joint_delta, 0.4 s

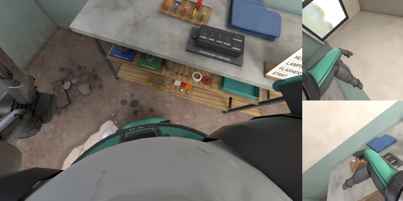R joints 69 71 -12 145 55 -101 139, 452 -248 1195, 81 45 -38, 45 -89 -11, 96, tips 15 -12 123, 21 106 124, 4 106 125, -13 107 122, -28 104 102. L joints 51 19 -28 145 -17 -74 112, 480 77 1259, 75 -64 15, -57 -75 -34, 96, tips 15 12 123, 24 -105 124, 6 -106 125, -10 -40 66, -21 -39 60. Torso joints 188. Base. Head -12 63. Camera 138 -14 1202, 26 -9 -96, -20 -98 4

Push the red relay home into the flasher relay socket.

R501499499500500499500500 L499501501500500500500500t500500500i499500500m500500500r500499500l500501501 B503471610
